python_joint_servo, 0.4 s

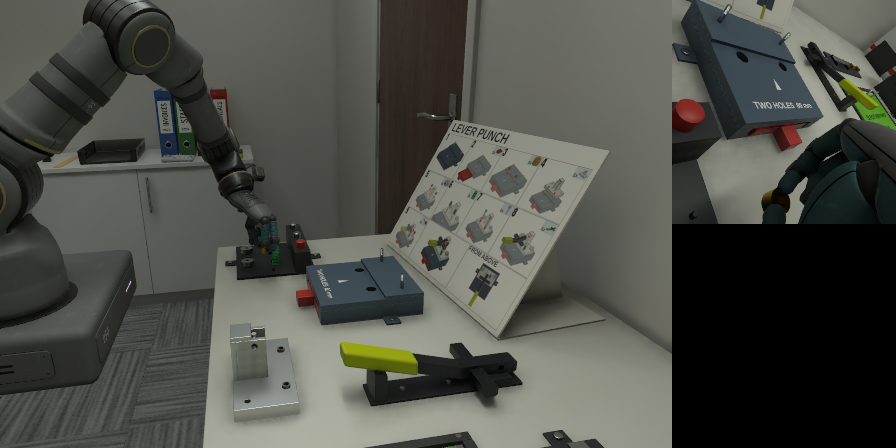R joints -6 40 47 109 113 -80 -32, 400 185 57, 3 -4 -100, 49 -87 5, 5, tips 14 26 90, 15 50 92, 5 37 58. Torso joints 502. Base. Camera 365 -678 385, 18 93 -31, 98 -20 -1
arm.servo_j([-0.105, 0.706, 0.821, 1.901, 1.971, -1.395, -0.564])
arm.gripper.move(0.005)
arm.move_thumb(0.014, 0.026, 0.090)
arm.move_index(0.015, 0.050, 0.092)
arm.move_middle(0.005, 0.037, 0.058)
torso.move(0.502)
base.move(0.000, 0.000, 0.000)

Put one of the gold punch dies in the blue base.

arm.servo_j([0.087, 0.676, 0.741, 1.859, 1.951, -1.321, -0.698])
arm.gripper.move(0.002)
arm.move_thumb(0.014, 0.028, 0.089)
arm.move_index(0.015, 0.047, 0.091)
